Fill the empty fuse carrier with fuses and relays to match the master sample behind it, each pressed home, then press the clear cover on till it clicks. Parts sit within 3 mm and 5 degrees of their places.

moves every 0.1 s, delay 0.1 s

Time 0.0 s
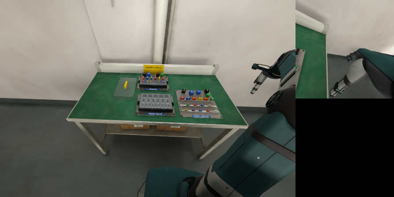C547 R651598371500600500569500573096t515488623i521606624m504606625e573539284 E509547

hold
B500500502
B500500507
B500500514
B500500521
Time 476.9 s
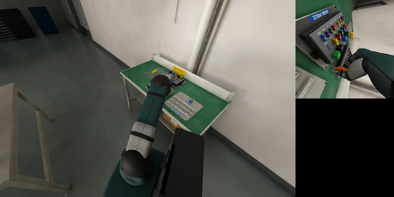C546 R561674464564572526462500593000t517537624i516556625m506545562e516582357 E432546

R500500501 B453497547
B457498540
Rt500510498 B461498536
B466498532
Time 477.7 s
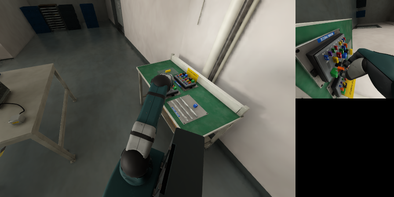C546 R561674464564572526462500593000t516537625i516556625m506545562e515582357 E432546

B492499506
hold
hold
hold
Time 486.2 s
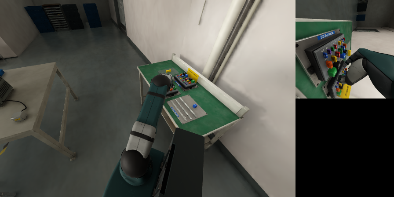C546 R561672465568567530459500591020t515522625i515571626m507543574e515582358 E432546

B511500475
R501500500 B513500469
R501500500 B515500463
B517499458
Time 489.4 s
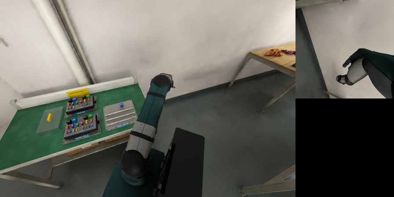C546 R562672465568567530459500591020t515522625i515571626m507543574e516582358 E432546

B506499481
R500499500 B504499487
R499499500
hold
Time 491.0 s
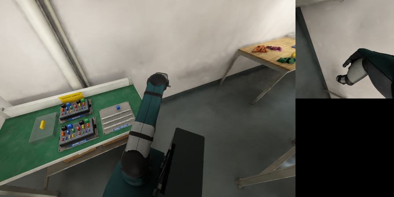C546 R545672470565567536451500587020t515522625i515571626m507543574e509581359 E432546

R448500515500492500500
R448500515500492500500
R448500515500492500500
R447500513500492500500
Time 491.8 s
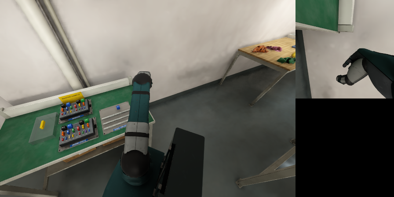C546 R500672481555567550432501573020t515522625i515571626m507543574e490583363 E432546

R445500501501492500500
R446500501500492500500
R446500501500492500500
R445500500500492500500
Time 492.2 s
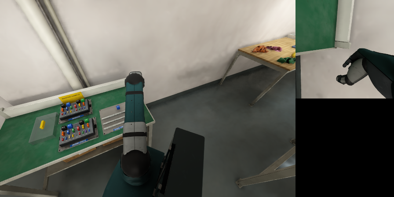C546 R476672482548567557424500565020t515522625i515571626m507543574e481584363 E432546

R445500499500492500500
R446499496500493501500
R447500492500493501500
R447500489500492500500
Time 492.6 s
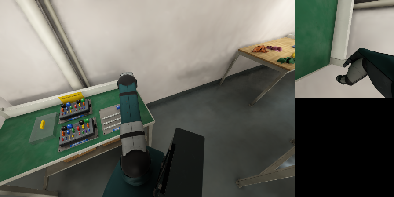C546 R452672480541567562417500555020t515522625i515571626m507543574e471585362 E432546

R447500487500492500500
R447500487500492500500
R447500487500492500500
R448500487500492500500
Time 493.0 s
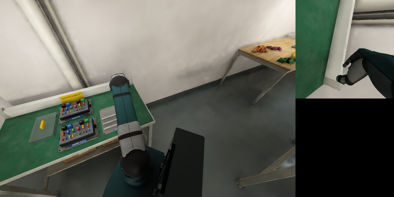C546 R429672475534567566411500545020t515522625i515571626m507543574e462586360 E432546

R448500487500492500500
R448500484500493500500
R449500481500493501500
R450499478500492500500
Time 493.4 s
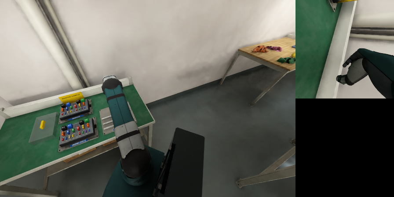C546 R407672469526567570406500534020t515522625i515571626m507543574e453587357 E432546

R452500475500492500500
R452500474500492500500
R452500474500492500500
R452500474500493501500
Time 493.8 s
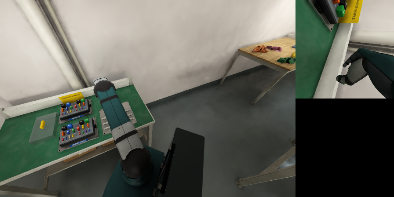C546 R385672458517567572403501523020t515522625i515571626m507543574e445588352 E432546

R452500474500493501500
R453500473500492500500
R454500471500492500500
R456500468500492500500
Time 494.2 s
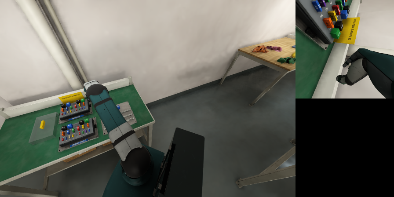C546 R365672446509567574401500512020t515522625i515571626m507543574e437590347 E432546

R458499465500492500500
R460500464500493500500
R461500463500493500500
R461500463500493500500
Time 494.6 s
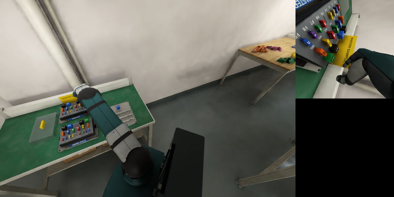C546 R347672431500567574400500500020t515522625i515571626m507543574e430590341 E432546

R461500463500493500500
R460500462500492500500
R461500462500492500500
R463500460500493501500
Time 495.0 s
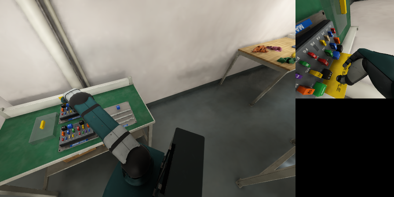C546 R330672415492567574401501488020t515522625i515571626m507543574e423592335 E432546

R466500458500493501500
R468499456500492500500
R470500454500492500500
R471500454500493500500
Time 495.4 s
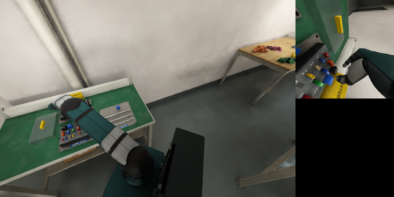C546 R315672396483567573403500477020t515522625i515571626m507543574e418592327 E432546

R472500454500493500500
R472500454500493500500
R473500455500493500500
R475500459500494500500
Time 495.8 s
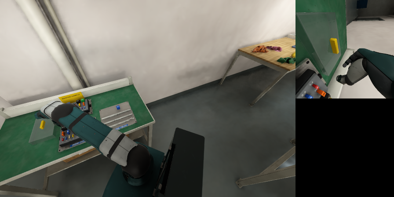C546 R303672376475567570406500466020t515522625i515571626m507543574e413593319 E432546

R479500466500495500500
R485500474500496500500
R490500482500497500500
R495500491
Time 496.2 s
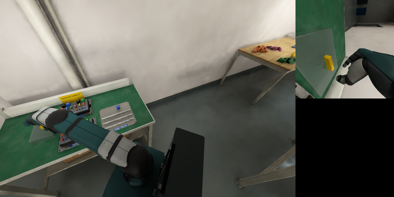C546 R296672365471567568408500460020t515522625i515571626m507543574e410595314 E432546

R498500497
hold
hold
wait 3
R499508501
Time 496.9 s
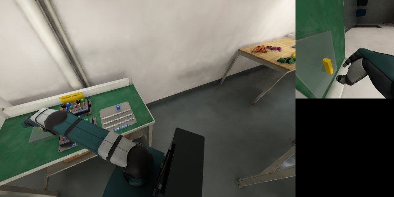C546 R295672364470567568408500460020t515522625i515571626m507543574e410596314 E432546

R498516501
R499518501
R499513501499501501500
R500507500
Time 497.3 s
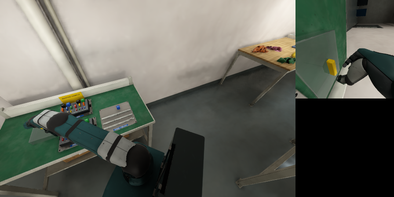C546 R295678364471567568408500460020t515522625i515571626m507543574e409601314 E432546

R500502500500500500500
hold
hold
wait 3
R500505499
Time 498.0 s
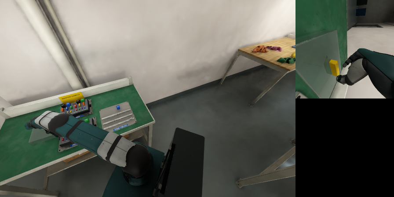C546 R294679365471567568408500461020t515522625i515571626m507543574e409602314 E432546

R500509499501499500500
R500510499
R500508500
R500507500
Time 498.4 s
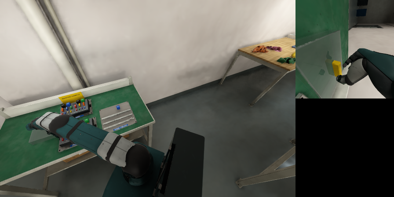C546 R294683364470567568408500460020t515522625i515571626m507543574e409605314 E432546

R500507500
hold
hold
Rt500506500i500494500
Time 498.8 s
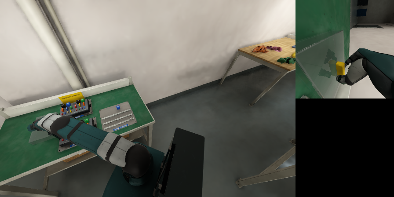C546 R294685364470567568408500460020t515522625i515571626m507543574e408606314 E432546

hold
Rt500506500i500493500
Rt500505500i500493500
Rt500505500i501493500
